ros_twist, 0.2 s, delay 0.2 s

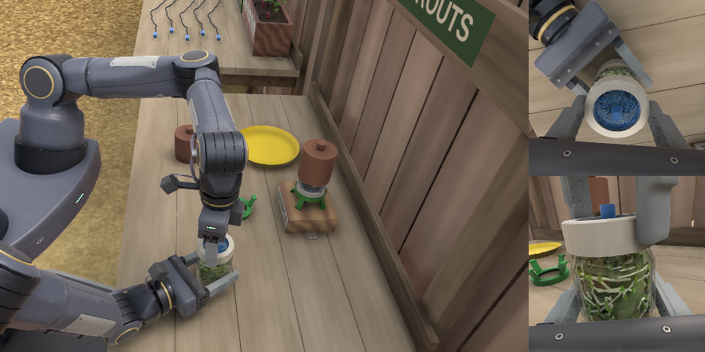R 548 -15 51, 60 80 0, 80 -60 0, 70. L 537 -29 120, 0 0 -100, -12 99 0, 68. Camera 694 -566 764, -12 76 -63, 96 25 12

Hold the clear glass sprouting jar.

right_twist: {linear: {x: 0.000, y: 0.000, z: 0.000}, angular: {x: 0.00, y: 0.00, z: 0.00}}
right_gripper: {position: 0.060}
left_twist: {linear: {x: 0.000, y: -0.001, z: 0.000}, angular: {x: 0.05, y: 0.00, z: -0.44}}
left_gripper: {position: 0.058}
